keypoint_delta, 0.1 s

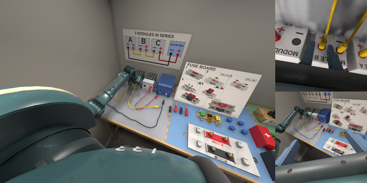R 404 86 -64, -26 40 88, 96 2 28, 110. L -8 484 614, 21 85 47, -92 0 40, 30. Base. Head 34 43. Camera 566, 0 68 73, 100 0 0

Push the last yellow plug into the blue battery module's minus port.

R500500500 L501487483513502497509502488 B500500500
